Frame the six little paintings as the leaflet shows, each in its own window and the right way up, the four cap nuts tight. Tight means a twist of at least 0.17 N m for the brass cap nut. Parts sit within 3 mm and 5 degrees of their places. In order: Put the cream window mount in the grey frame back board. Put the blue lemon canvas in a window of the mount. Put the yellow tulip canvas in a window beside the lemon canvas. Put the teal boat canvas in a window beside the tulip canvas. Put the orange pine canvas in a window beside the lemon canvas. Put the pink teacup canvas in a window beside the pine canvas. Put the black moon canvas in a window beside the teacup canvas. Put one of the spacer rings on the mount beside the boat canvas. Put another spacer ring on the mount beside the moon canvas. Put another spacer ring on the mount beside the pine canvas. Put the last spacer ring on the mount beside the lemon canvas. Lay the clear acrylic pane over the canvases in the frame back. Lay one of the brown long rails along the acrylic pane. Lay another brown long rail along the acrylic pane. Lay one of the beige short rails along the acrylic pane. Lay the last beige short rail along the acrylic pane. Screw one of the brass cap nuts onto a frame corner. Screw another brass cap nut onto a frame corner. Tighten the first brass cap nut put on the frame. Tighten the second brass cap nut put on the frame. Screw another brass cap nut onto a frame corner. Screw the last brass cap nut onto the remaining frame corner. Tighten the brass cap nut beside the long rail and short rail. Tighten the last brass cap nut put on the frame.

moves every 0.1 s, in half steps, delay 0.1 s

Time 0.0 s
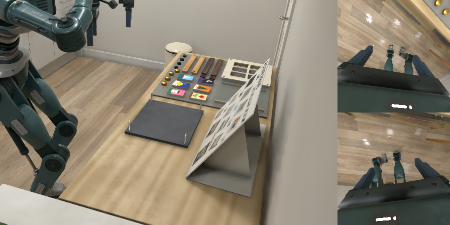C530 R435618579500600500507500400110e432589508 L462622656500600500506500400110e421588715

hold
R500506500 L500506500
R500518500e500518500 L500518500e500518500
R500534500e500534500 L500536500e500536500
R500548500e500546500 L500548500e500546500
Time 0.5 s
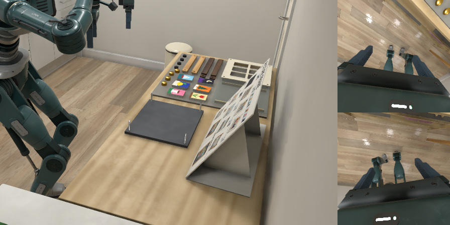C530 R435621579500600500507500400110e432591508 L462625656500600500506500400110e421590715

R500554500e498550499 L500554500e498548501
R500544500e499540498 L500542500e498540501
R500536500e500536500 L500536500e500536500
R500534500e500536500 L500534500e500536500
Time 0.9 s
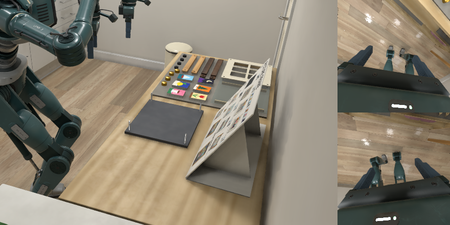C530 R435631579500600500507500400110e431600508 L462635656500600500506500400110e421600715

R500530500e501534502 L500530500e500532500
R500516500e503524503 L500516500e502524499
R500504500e502508501
hold
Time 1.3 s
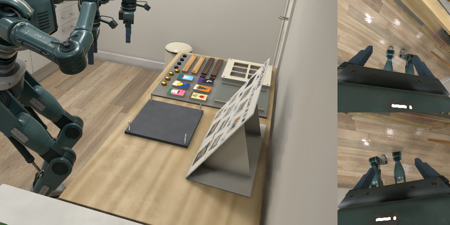C530 R435636579500600500507500400110e432607508 L462640656500600500506500400110e421607715

hold
hold
hold
B503500496
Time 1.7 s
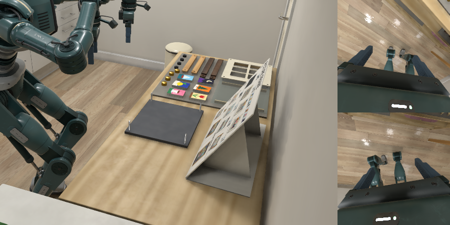C530 R435636579500600500507500400110e432607508 L462640656500600500506500400110e421607715

B508499486
B515498474
B522497462
B528496452
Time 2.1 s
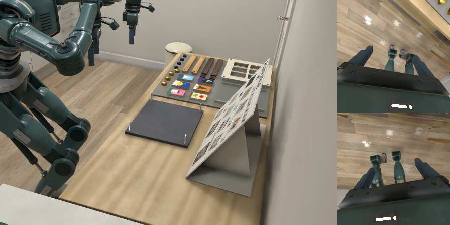C530 R437636574500600500502500400110e431607505 L469640650500600500501500400110e428607712

B533495443
B537494436
B540493430
B543492425
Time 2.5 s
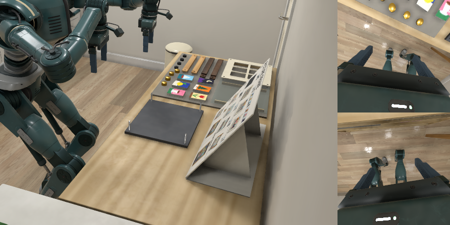C530 R445636558500600500484500401110e427607491 L489640627500600500483500401110e458607696

B544492422
B545492421
B544492423
B542493426
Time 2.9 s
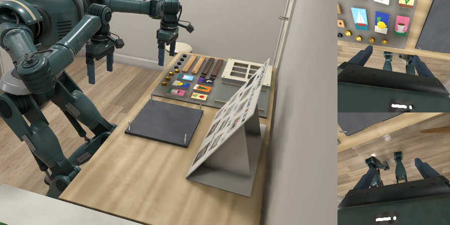C530 R450636535500600500461500408110e417607474 L509640591500600501461500408110e495607666

B540493430
B536494437
B532495445
B526496455
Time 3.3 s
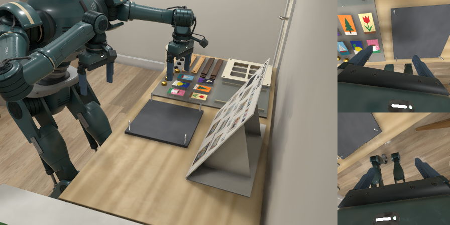C530 R450636512500600500442500418110e402607459 L520640554500600501441500419110e525607625

B520497465
B513498476
B507500487
hold
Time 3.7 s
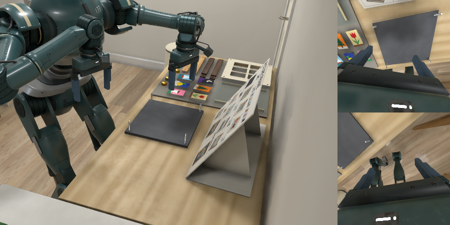C530 R448636504500600500436500423110e397607455 L521640541500600501435501424110e532607612

hold
hold
hold
hold
R497500497 L503500505500500500480
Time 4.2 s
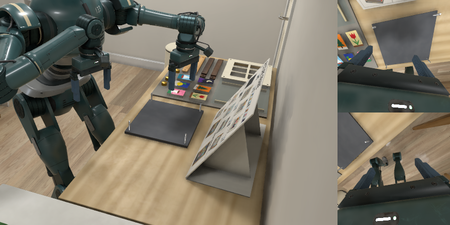C530 R448636504500600500436500423110e397607455 L521640541500600501435500424110e533607611

R478500473e456480491 L522506536500496500500e502484545
R457498447e411464487 L543510567500492500500e502480578
R441496429498500501500e381452490 L554512585500492500500
R435496420e369466500 L555514589500492500500
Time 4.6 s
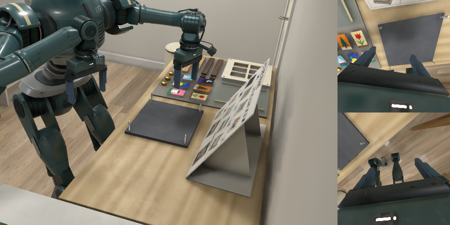C530 R444636498500600500436500423110e387603453 L526641548500600501438500422090e533604620

R432496415e375486513 L557514590500490500500
R432498417e386496522 L557514590500490500500
R439498427 L559514590500490500500
R451498441 L559514590500490500500
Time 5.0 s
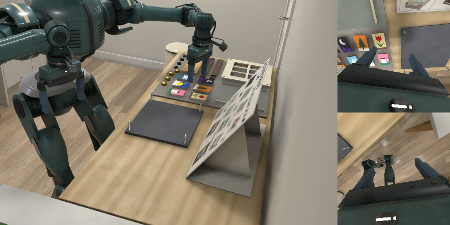C530 R430635481500600500436500423110e360599456 L538645567500600500443500418090e530604640

R472498464 L559514590500490500500
L557514590502492499500
L557516590502492499500
L557516590500490500500
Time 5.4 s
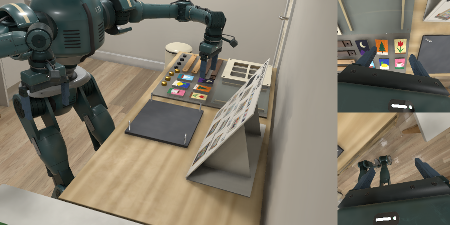C530 R423635472501600500436501423110e350599459 L551648587499600500449500414090e524604655

L558514592500490500500
L557514590500490500500
L557514590500490500500
L557514590501490498500
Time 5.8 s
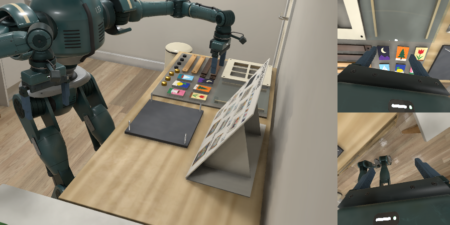C530 R423635472500600500436500423110e351599459 L564651607499600500455499411090e517602665

L557514590501492498500
L557514590500492500500
L557514590500490500500
L557514590502490499500
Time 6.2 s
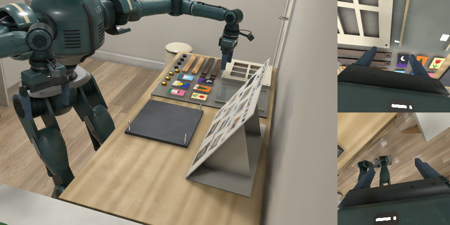C530 R423635472500600500436500423110e351599459 L578654629499600499462499408090e515602668

L557514590502490499500
L557516588499490498500
L552526579499492498500
L545536567502494499500
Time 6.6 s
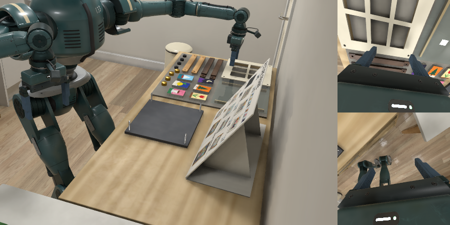C530 R423635472500600500436500423110e351599459 L588657646499600499468499405090e517603666

L527546538502496499500
L512548513
L502530501
L502510499
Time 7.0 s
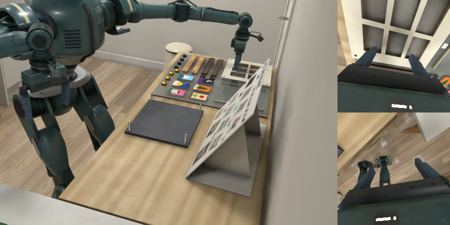C530 R423635472500600500436500423110e351599459 L595666655499600499471499404090e520606660

hold
hold
L499500498
hold
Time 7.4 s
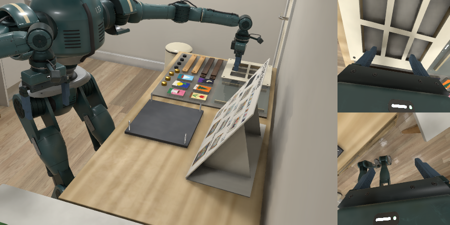C530 R423635472500600500436500423110e351599459 L595667655499600500471500404090e521607660

hold
L498494499
L495490495
L495492495
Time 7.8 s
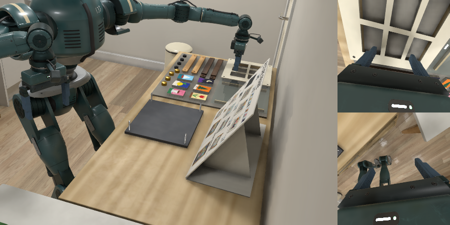C530 R423635472500600500436500423110e351599459 L594666655499600500471500404090e520607660

hold
hold
hold
hold
L501516502502498499500
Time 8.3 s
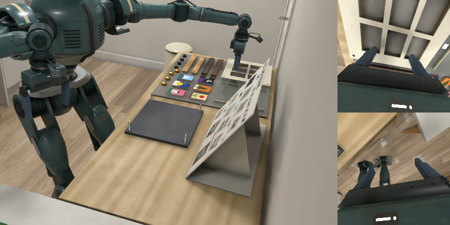C530 R423635472500600500436500423110e351599459 L594666655499600500471500404090e520606661

L501530502
L500526500
L500514500
hold
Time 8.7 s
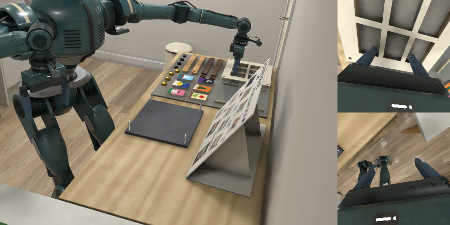C530 R423635472500600500436500423110e351599459 L594670655500600501472500404090e520607661

hold
L501500502500500500460
L501500502500500500460
L500500500500500500460
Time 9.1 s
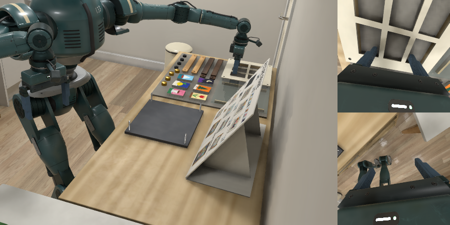C530 R423635472500600500436500423110e351599459 L594671655500600501472501404083e520608661

L499500498500500500460
L500500500500500500490
L500500500500500500490
L500500500500500500490
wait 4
L500470500
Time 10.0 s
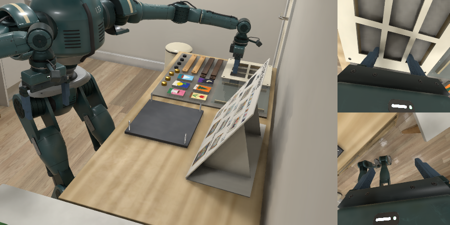C530 R423635472500600500436500423110e351599459 L594671655500600501472500404076e520608661

L498442499e493474512
L485428490
L469434475
R500500500 L443458457
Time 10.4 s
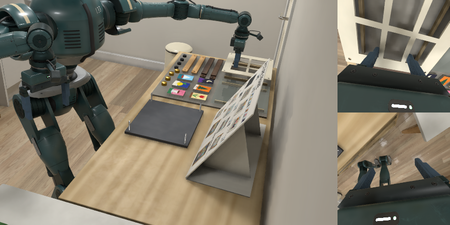C530 R423635472500600500436500423110e351599459 L593661654500600501472500404076e518604663

L422484442
L413498437
L412500435
L410500433
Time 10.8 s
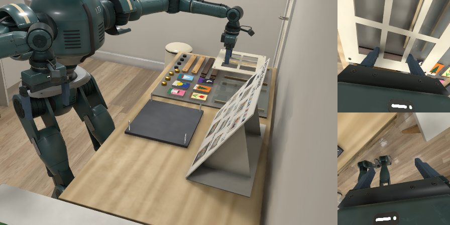C530 R423635472500600500436500423110e351599459 L578655643500600501472501404076e510599674

L410500433498502501500
L412500435
L411500433
L412500435
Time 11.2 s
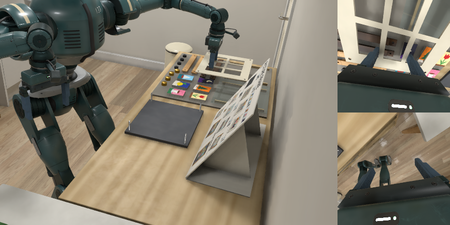C530 R423635472500600500436500423110e351599459 L558655629501600501471501404076e503596679

L411500433
L415500430
L416502427
L421502422
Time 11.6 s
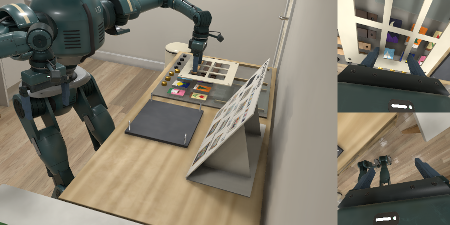C530 R423635472500600500436500423110e351599459 L539655615501600501471501404076e503596680

L428500416
L436500409
L443500405e568532424
L451500401
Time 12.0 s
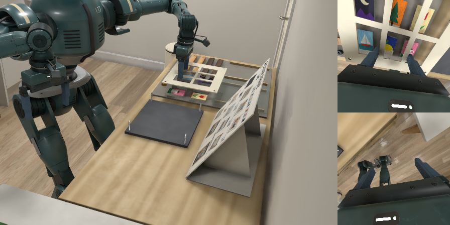C530 R423635472500600500436500423110e351599459 L524656597500600501471501404076e513601671

L458498397
L462500396
L464498396
L464498396
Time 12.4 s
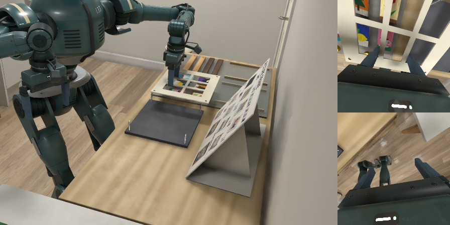C530 R423635472500600500436500423110e351599459 L514656576500600501471501404076e527608648

L466500395
L466500395
L464500398e505504387
L465500402
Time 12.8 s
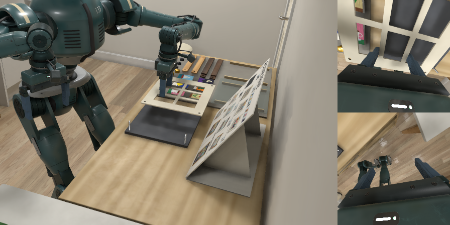C530 R423635472500600500436500423110e351599459 L507656553500600501471501404076e532613621

L470504411
L480520441
L490532472
L498524492
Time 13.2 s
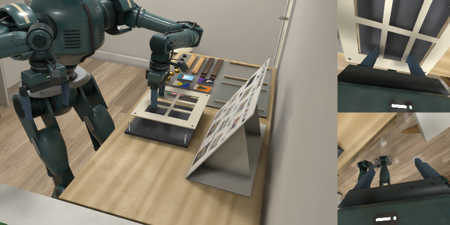C530 R423635472500600500436500423110e351599459 L500659534500600501471501404076e530615601

L499508498
hold
hold
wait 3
L488504508
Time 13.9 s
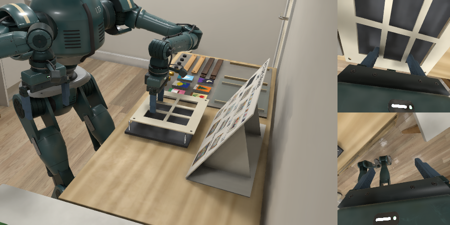C530 R423635472500600500436500423110e351599459 L500661534500600501471501404076e530616601

L475510513
L478514512
L491516505
L498516501502500501500
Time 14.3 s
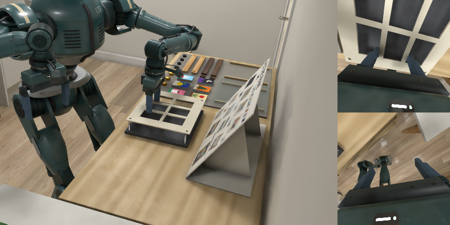C530 R423635472500600500436500423110e351599459 L496663536500600501471501404076e529617601

L500514500
L500508500
hold
hold
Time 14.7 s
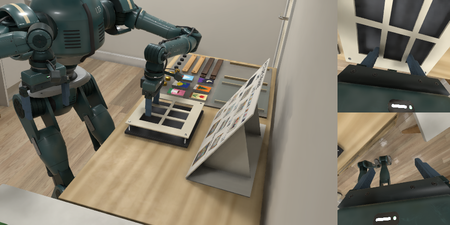C530 R423635472500600500436500423110e351599459 L496665536500600502471502404076e529619601

L500500500
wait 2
L500514500
L500528500
L500532500
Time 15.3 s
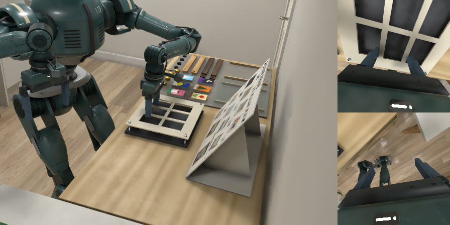C530 R423635472500600500436500423110e351599459 L496668536500600502471502404076e529619602

L500526500498500499500
L500518500
L500510500500500500514
L500504500500500500507
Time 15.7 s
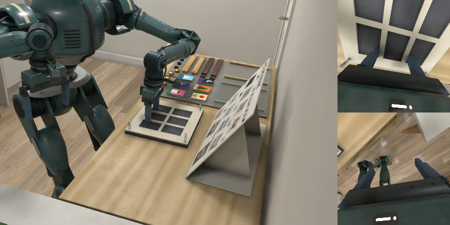C530 R423635472500600500436500423110e351599459 L496673536500600501471501404076e528622603

hold
hold
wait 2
L500472500
L501442504
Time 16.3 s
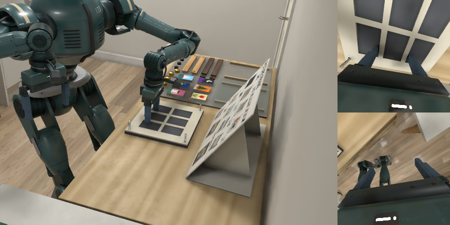C530 R423635472500600500436500423110e351599459 L496673536500600501471501404083e528622603

L507426517
L517434539502502499480e515462533
L531458568e517470570
L539484591500502500500e512484605
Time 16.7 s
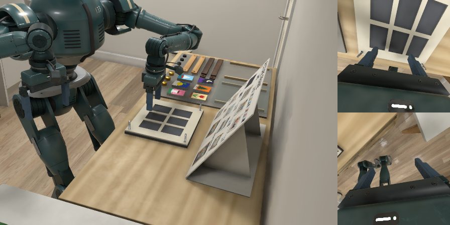C530 R423635472500600500436500423110e351599459 L498659540500600501470501404079e530616605

L544498602e502490624
L545500604500504500500e493482626
L543502605
L545500604
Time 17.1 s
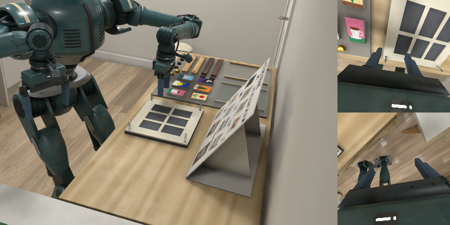C530 R423635472500600500436500423110e351599459 L507657561500600500469500405063e531612630

L544500602500502500500
L545500604
L545500604502504499500
L544502600
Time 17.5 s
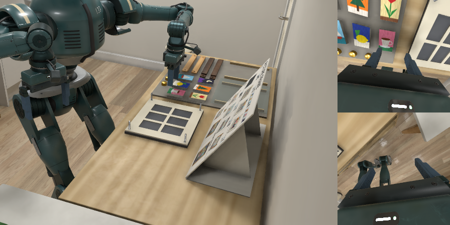C530 R423635472500600500436500423110e351599459 L516657583500600500467500406063e522607658

L539514591500502500500
L533528576
L521542548
L507548519
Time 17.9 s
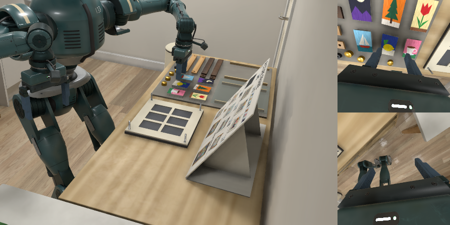C530 R423635472500600500436500423110e351599459 L524660603500600500465500406063e508599675

L501534504
hold
hold
hold
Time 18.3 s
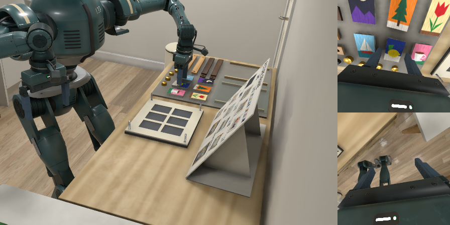C530 R423635472500600500436500423110e351599459 L525667605500600500465500406063e507599676

hold
L500516500
L498532501502502499500
L498528499
L500516500
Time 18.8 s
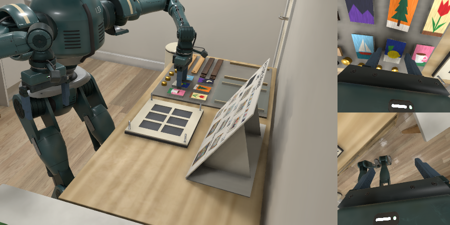C530 R423635472500600500436500423110e351599459 L525670605500600501465501406063e507599676

L500506500
hold
hold
L500500500500500500460
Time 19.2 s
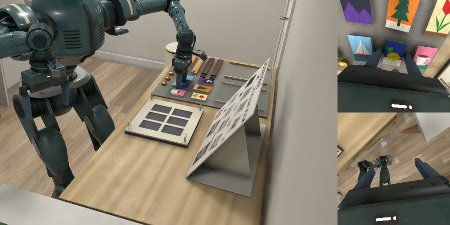C530 R423635472500600500436500423110e351599459 L525672605501600501465501406063e508600675

L500500500500500500460
L500500500500500500460
L500500500500500500460
L500500500500500500490
